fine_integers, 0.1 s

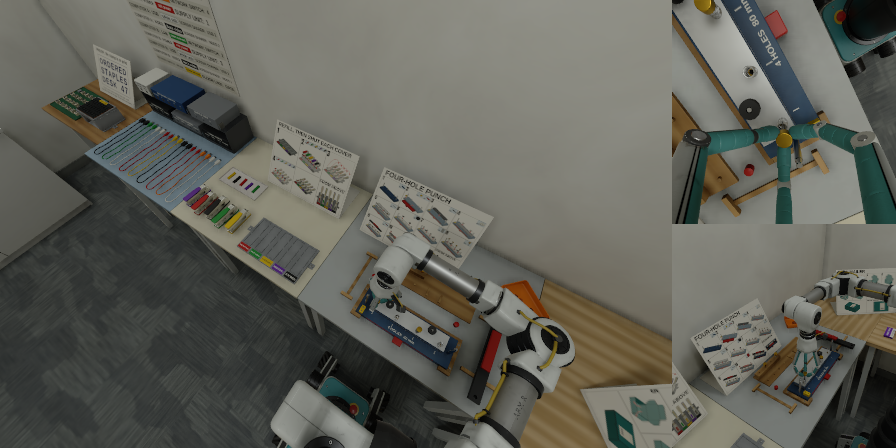R 401 63 110, 0 0 -100, -49 87 0, 12, tips 0 -12 198, 11 6 198, -11 6 198. Base. Camera 93 33 1043, 45 29 -85, 54 -84 0
40076,6335,10954,7930,-30390,-48,1172,0,-1202,19771,1062,634,19843,-1069,627,19835,0,0,0

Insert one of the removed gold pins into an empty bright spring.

40123,6326,10265,7930,-30398,-48,1400,0,598,19105,-1525,-789,18640,1529,-885,18631,-4,9,0
